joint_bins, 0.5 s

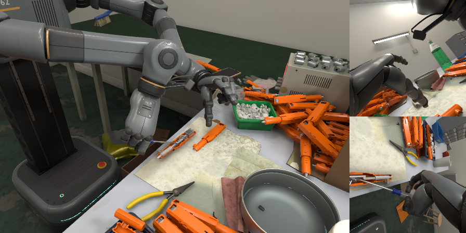R joints 85 21 -84 60 79 -107 100, 620 -74 797, -49 -3 -87, 52 -81 -27, 0, tips 17 33 108, 25 56 109, 6 45 64, -14 43 56. L joints 58 52 -70 84 113 22 -28, 774 102 853, 69 -49 -53, -52 18 -84, 73, tips 33 14 121, 30 -110 121, 6 -40 65, -13 -38 59. Torso joints 513. Camera 956 -388 1192, -46 67 -57, 82 58 2

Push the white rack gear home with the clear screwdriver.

129 127 128 127 128 127 128 0 128 128 128 128 128 128 128 128 128 128 128 128 128 128 128 128 128 128 128 195 128 128 128 128 128 128 128 128 128 128 128 128 128
